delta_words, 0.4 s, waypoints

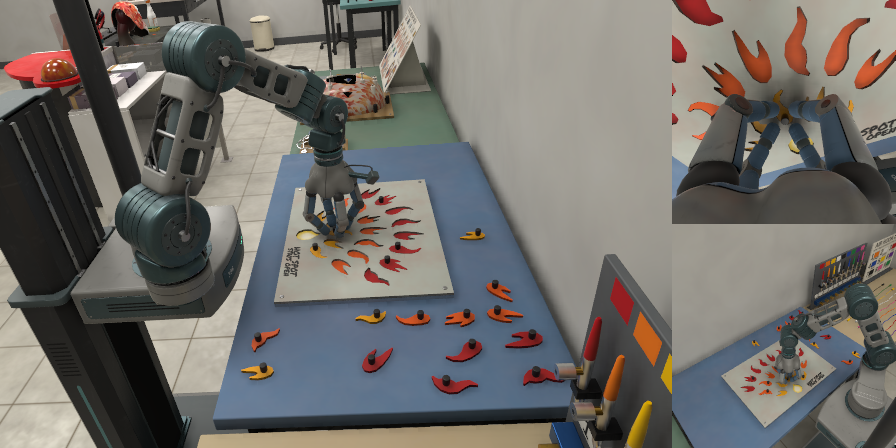R -55 610 962, 0 100 0, -95 0 -32, 26, tips 0 -22 157, 22 0 157, 0 23 157, -22 0 157. Base. Camera 642, -5 53 85, 100 9 0

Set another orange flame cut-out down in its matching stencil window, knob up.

R right 5 up 21 near 9 cw 4 close 1t500500500m500499500r499500500 B500500500
